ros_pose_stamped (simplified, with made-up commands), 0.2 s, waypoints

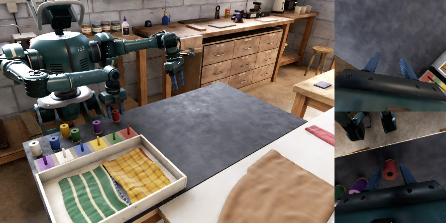R 335 115 38, -1 0 -100, -1 100 0, 53. L 473 387 174, 22 11 -97, 44 -90 0, 56. Base. Camera 1314 -293 651, -70 51 -50, 58 81 2
right_pose: {position: {x: 0.3346, y: 0.1151, z: 0.0377}, orientation: {x: 0.007, y: -1.000, z: 0.000, w: 0.005}}
right_gripper: {position: 0.0528}
left_pose: {position: {x: 0.4726, y: 0.3872, z: 0.1741}, orientation: {x: -0.966, y: -0.225, z: -0.120, w: 0.029}}
left_gripper: {position: 0.0565}
base: {forward: 0.0000, left: 0.0000, turn_left: 0.000}

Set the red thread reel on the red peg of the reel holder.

right_pose: {position: {x: 0.3347, y: 0.1151, z: 0.0378}, orientation: {x: 0.007, y: -1.000, z: 0.000, w: 0.005}}
right_gripper: {position: 0.0505}
base: {forward: 0.0001, left: -0.0001, turn_left: 0.000}
